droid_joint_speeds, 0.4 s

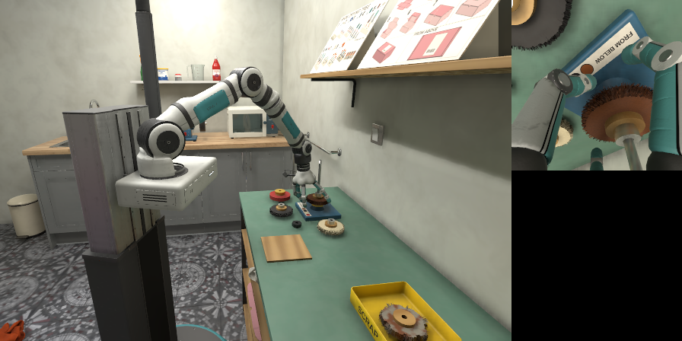R joints -47 56 82 -6 35 39, 508 465 888, 12 4 -99, 97 23 13, 142, tips 0 -14 147, 51 -16 146, 66 90 134, -65 90 134, -51 -16 146. Torso joints 784. Base. Camera 493 -767 1413, -17 94 -30, 98 18 0

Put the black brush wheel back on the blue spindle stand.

[-0.02, -0.12, 0.11, 0.00, 0.01, 0.02, 0.11, 0.000, 0.000, 0.000, 0.000, 0.000, 0.000, 0.000, 0.000, 0.000, 0.000, 0.000, 0.000, 0.000, 0.000, 0.000, 0.000, 0.000, 0.000, 0.000]
